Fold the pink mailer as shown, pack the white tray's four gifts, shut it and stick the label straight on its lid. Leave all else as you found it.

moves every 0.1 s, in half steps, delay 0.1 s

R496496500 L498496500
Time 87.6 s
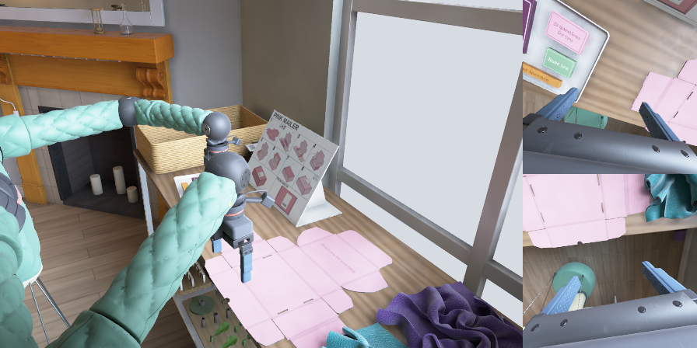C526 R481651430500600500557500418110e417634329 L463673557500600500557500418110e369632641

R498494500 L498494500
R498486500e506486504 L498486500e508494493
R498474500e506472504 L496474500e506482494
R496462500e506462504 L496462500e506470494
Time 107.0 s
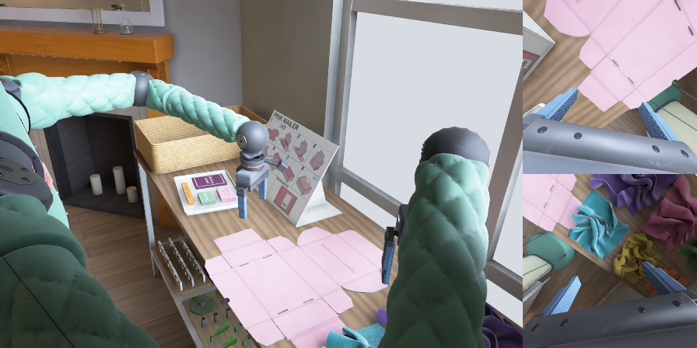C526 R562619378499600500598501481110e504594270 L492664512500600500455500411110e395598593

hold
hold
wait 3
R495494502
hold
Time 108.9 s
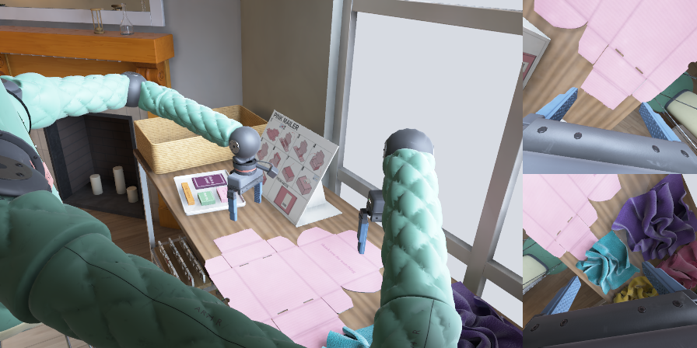C526 R563638427498600499600502502110e525609307 L486671519500600500442500419110e387599595

R504548628500486500500 L476526523500516500500
R504550628502484501500 L478524522500516500500
R505552631503484499500 L480528519500516500500
R503550630501484498500 L482530515500516500500
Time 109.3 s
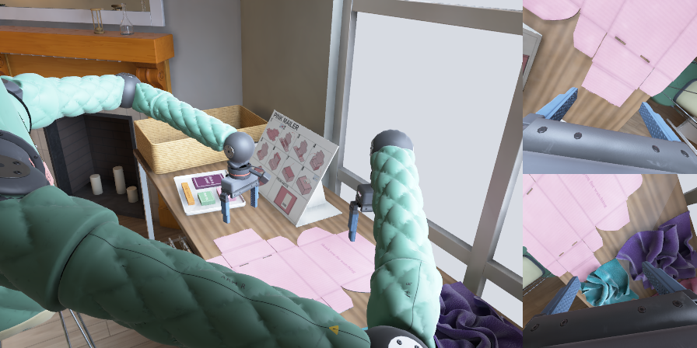C526 R565649455498600499599503513110e533613331 L482677524500600500433500426110e381600596

R504548625500484500500 L487532511500516500500
R504548628500484500500 L491534509500516500500e501510498
R505550631503484499500 L492538507500516500500
R505548626503486499500 L493536505501516498500
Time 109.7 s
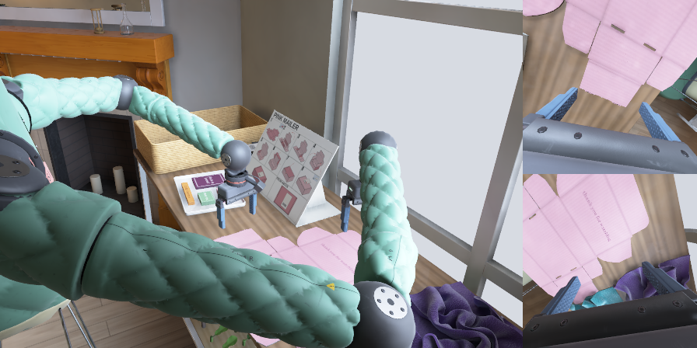C526 R565660482497600498597503525110e535619358 L479685526500600500425500434110e378602597

R506550625500486500500e488504642 L492534502501516498500
R506550625500484500500 L494530503500514500500
R506554625501484498500 L496526503500512500500
R504564617503484499500 L498522499500510500500
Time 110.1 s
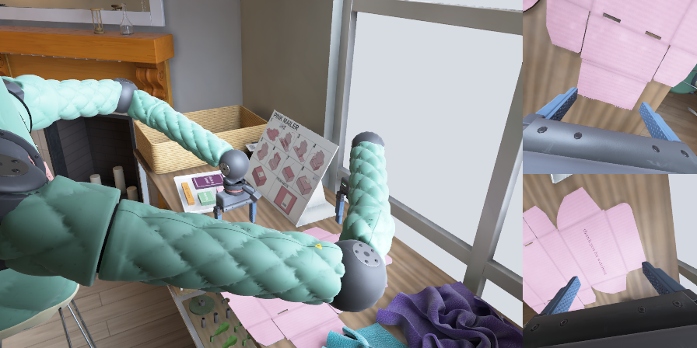C526 R566671509497600497593504535110e532620385 L478692528500600500418500443110e377604597

R502584599503482499500 L498520495500510500500
R501600572500484500500 L500520496500508500500
R498598537500486500500 L500520496500508500500
R498580512503490499500 L499520497500508500500
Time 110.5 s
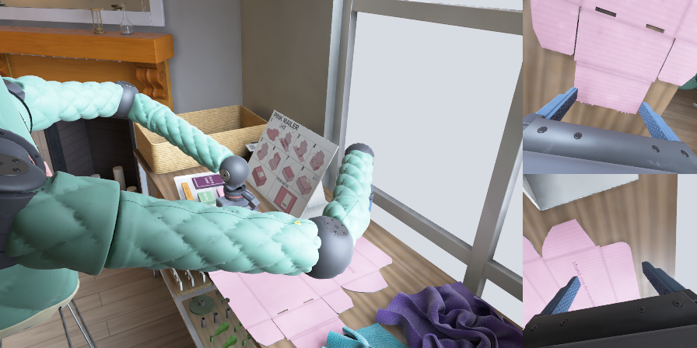C526 R566690529496600497589505546110e524623409 L478697527500600500414500448110e378606596

R500544496 L499520497
L500520496
L499522497
R499496497500500500500 L498522499e510512494
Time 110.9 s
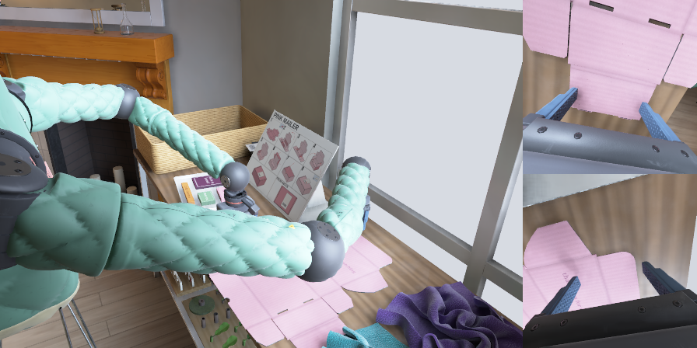C526 R566698529497600498587504549110e521628413 L478702527500600500413500451110e379609595

L497516501e512506495
hold
hold
hold
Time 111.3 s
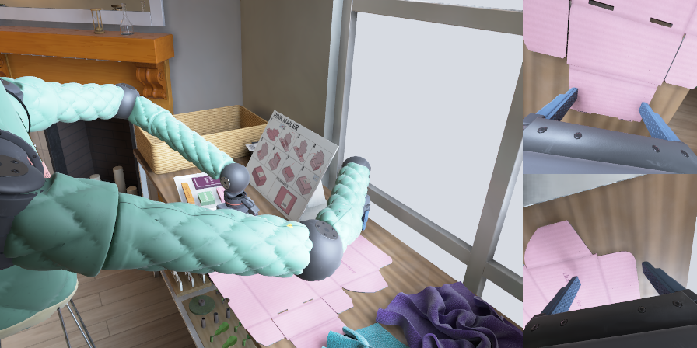C526 R566698529497600498587504549110e521628413 L478702527500600500413500451109e379608595

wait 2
R500496496
R503496495
hold
R499496497
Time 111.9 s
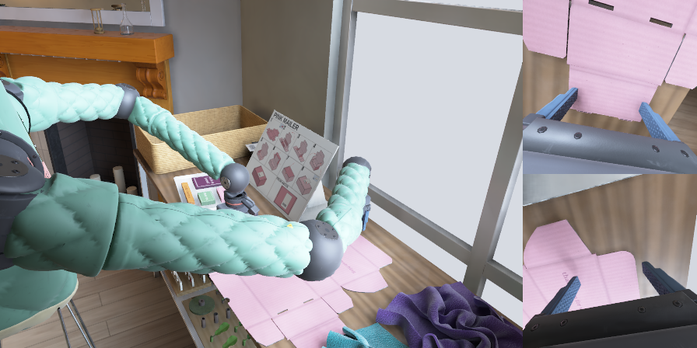C526 R566698529497600498587504549110e521628413 L478702527500600500413500451109e379608595

hold
hold
R497506496 L498522499
R497516496 L498524499
R497522498 L498526499
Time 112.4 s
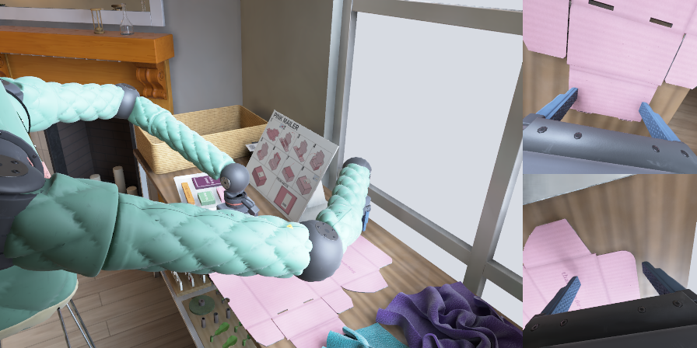C526 R566699529497600498587504549110e521628413 L478702527500600500413500451109e379608595

R497518498
R490510492
R485502490501500498500
R487496490504500493500
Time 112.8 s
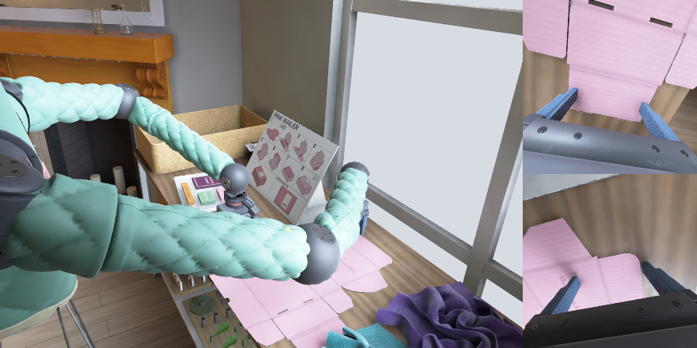C526 R565702528497600498587503549110e520630413 L478702527500600500413500451109e379609595

R492492493506500490500
R491494495503500495500
R495500497497498505500
R501502503494498510500
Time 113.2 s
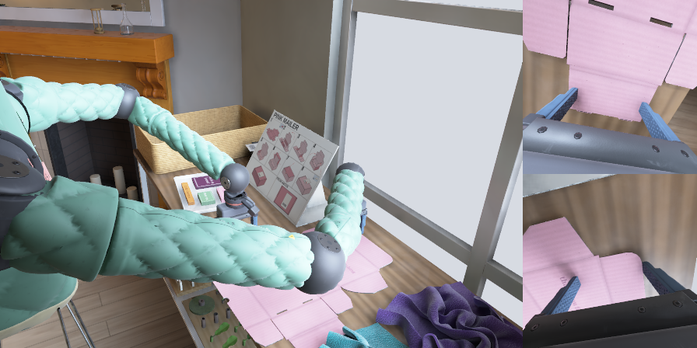C526 R565702528503600501587497549110e521631408 L478702527500600500413500452109e379609595

R506500506495500509500
R505500503497500505500
R501502498
R490502492
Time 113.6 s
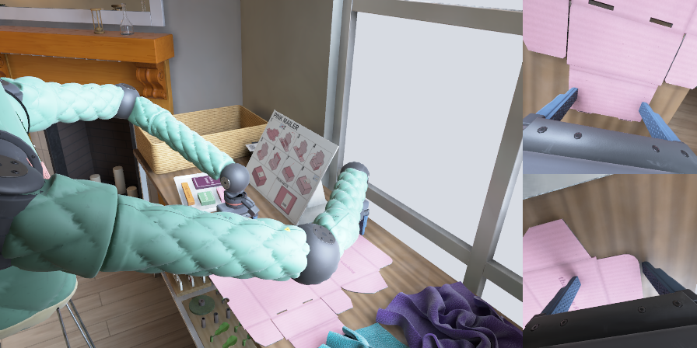C526 R565702529497600497587503549110e519630413 L478702527500600500413500452109e379609595

R485500490
R487496490498500503500
R491488495496500507500
R492474498492500514500
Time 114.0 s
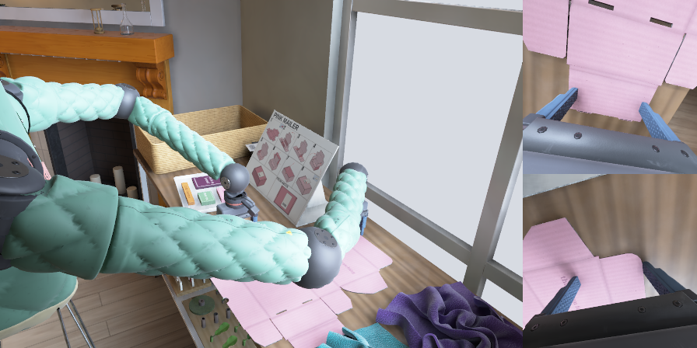C526 R564702528497600497587504548110e520631411 L478702527500600500412500452109e379609595

R492462498489498524500
R492456498487498527500
R489456499485498526500
R489456499487500523500
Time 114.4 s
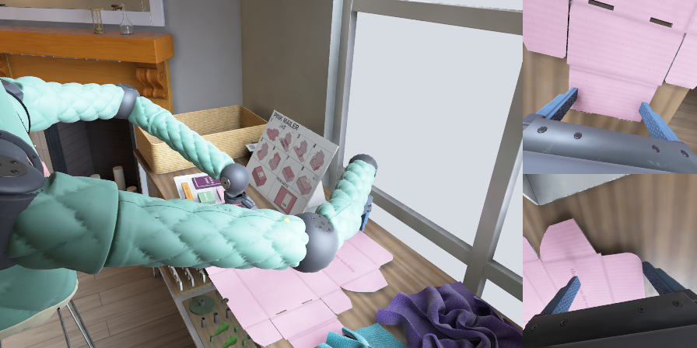C526 R564695527483598490586520548110e519627418 L478702527500600500412500452109e379608595

R488454498492500518500
R485452494494498515500
R482450492493498512500
R480450491493498512500
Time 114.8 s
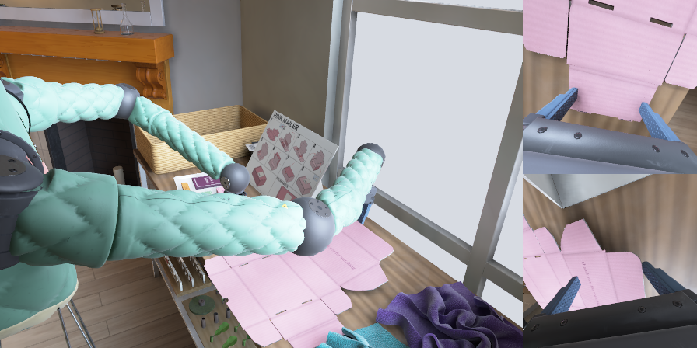C526 R564686527473595484583532546110e518621424 L478702527500600500412500452109e379608595

R478450490494498515500
R479450488493498517500
R477450487491500516500
R476448485493500512500e499478513
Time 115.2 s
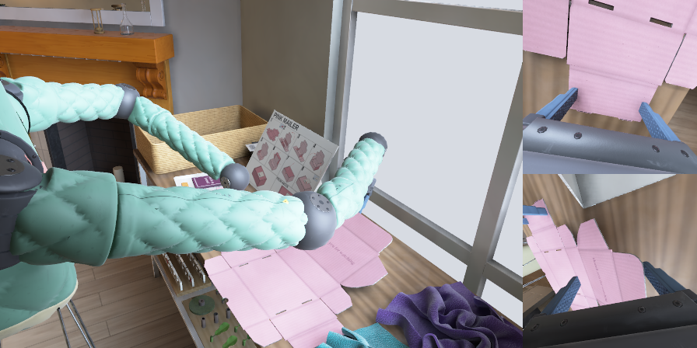C526 R560676526465591480580540545110e519619425 L478702527500600500412500452109e379609595

R474448481496500507488e512476491
R474442472503500495500e534470450
R473436462510500483471e551460416
R478436449514500478500e556448399
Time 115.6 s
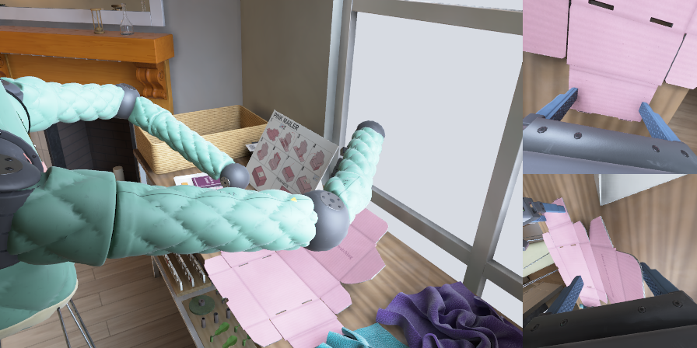C526 R555665522466592479580540544089e523615418 L478702527500600500412500452109e379608595

R479448447514500478500e544454408
R487468465508500486500
R494486485503500495500
hold
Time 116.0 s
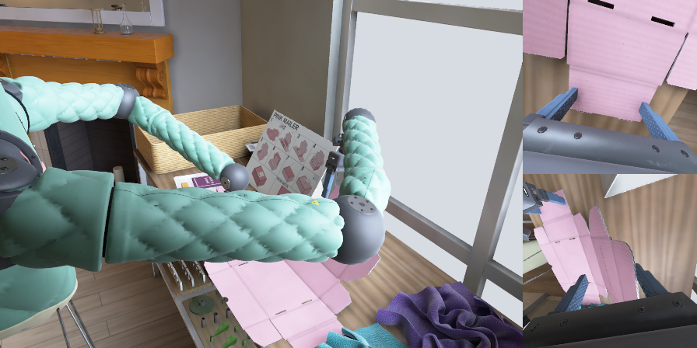C526 R551656514478597487584526547081e534606398 L478702527500600500412500452109e379608595

hold
hold
hold
hold
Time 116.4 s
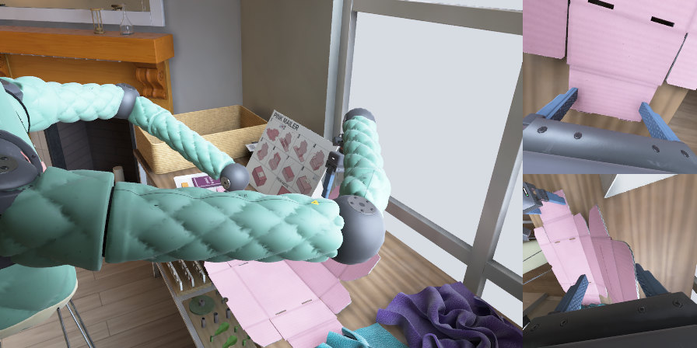C526 R552656514478597487584526547081e534606398 L478702527500600500412500452109e379608595

hold
R501500498
hold
hold
hold
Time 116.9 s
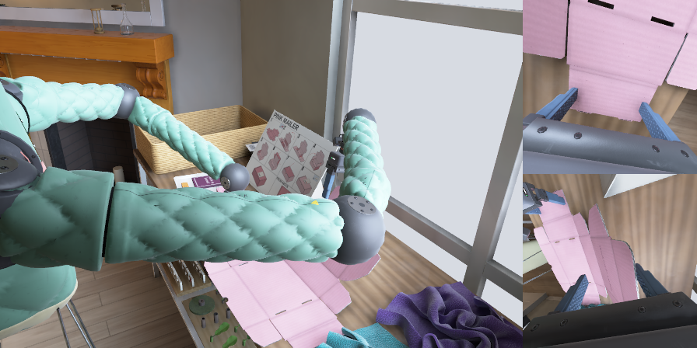C526 R552657514478597487584526547081e534606398 L478702527500600500412500452109e379608595

R472470459506502490492
R445442422512502479484
R422428397515502474500
R406434402513502477490e516484388
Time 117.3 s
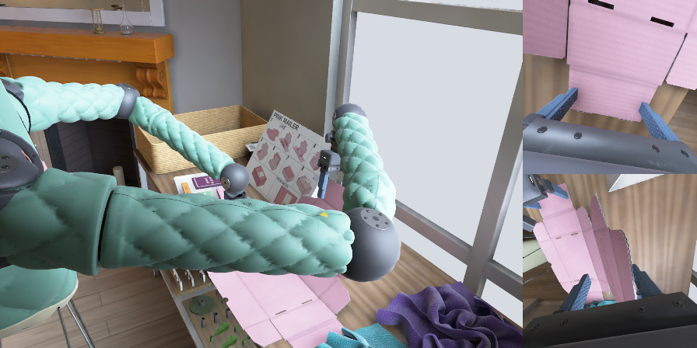C526 R545649504487599492587515548065e537605386 L478702527500600500412500452109e380608595

R387444407510500483500
R374456414507500488500
R363476417504500493500
R359496420
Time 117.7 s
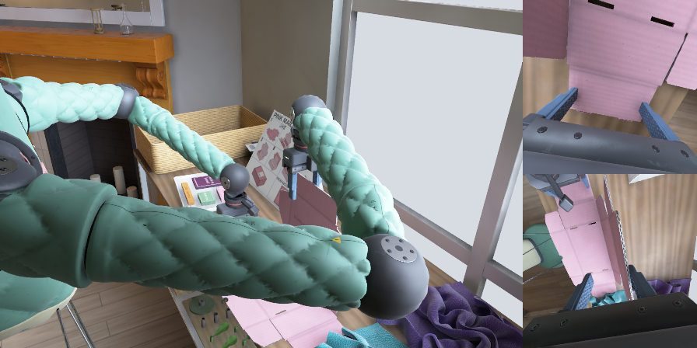C526 R522639485500600500588500548061e539603364 L478702527500600500412500452109e379609595

R359518424e494524462
R360536427
R366558428
R371578431
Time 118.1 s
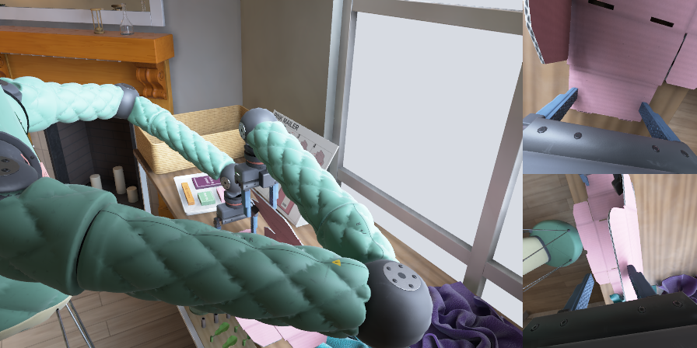C526 R493644470501600500588499548061e538607355 L478702527500600500412500452109e379609595

R385596436
R397608443
R418600454
R437588465
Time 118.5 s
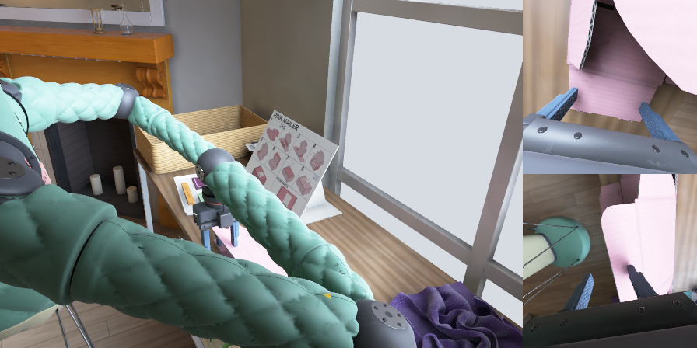C526 R470664457501600500588500548061e534621350 L478702527500600500412500452109e379609595

R465552481
R484522491
hold
R500498500
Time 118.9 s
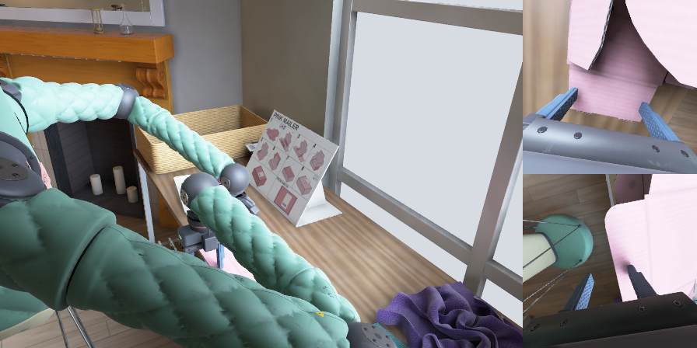C526 R464674453501600500588500548061e530629348 L478702527500600500412500452109e380609595

R515478506
R532450516e517462507
R557420529
R576398540
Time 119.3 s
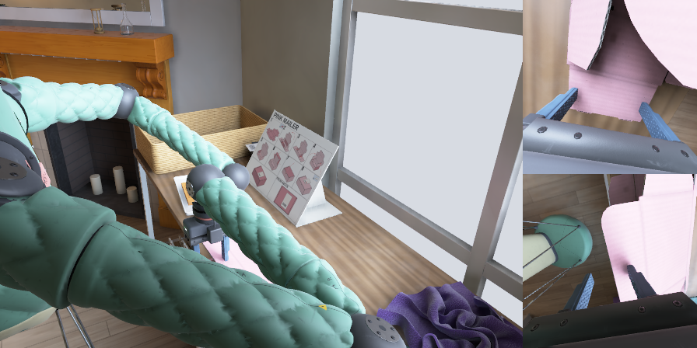C526 R469667456500600499588500548061e532626349 L478702527500600500412500452109e380609595

R594394550
R606400556
R618420563
R628436566
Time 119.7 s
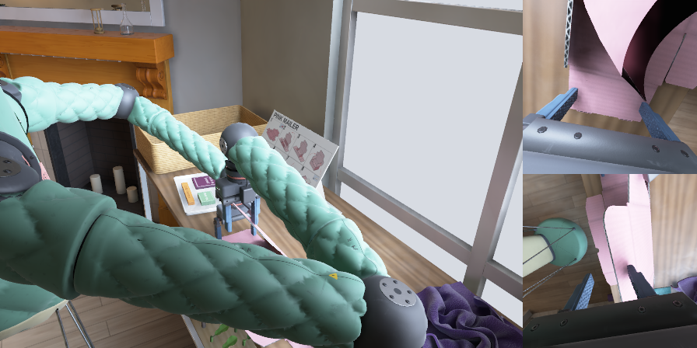C526 R489647467500600499588500548061e537612353 L478702527500600500412500452109e380609595

R631454568
R633464569e509466542
R635476570e508468548
R636480569501500498503 L498524499
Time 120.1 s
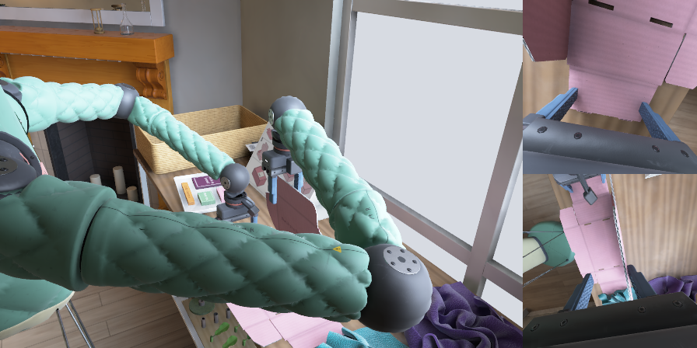C526 R516637482500600499588501548061e539603359 L478702527500600500412500452109e379609595

R579472526 L505500491498498499500
R506452469501500498509 L515468476495500497486
R449476406502500497500 L531454448490500494500
R433524365502500496509 L544458424483500489473
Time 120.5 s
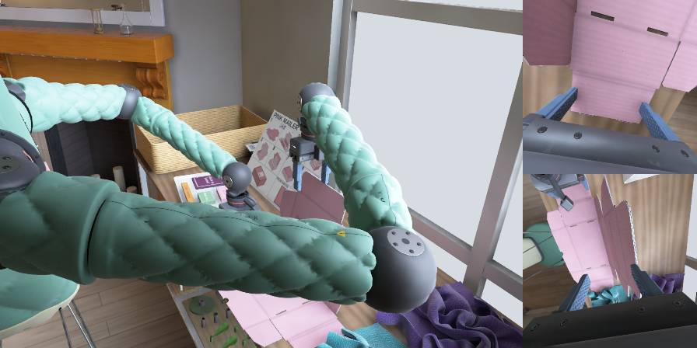C526 R528631484500600499588501548073e540598362 L481700525501600497412499453107e380608595

R426576356 L555478409477500487500e549524477
R422606372501500498509 L560488408476500486488e551530473
R416628408 L562494413476500486500e547534473
R411642437500500500508 L561496415476500486486e546540471
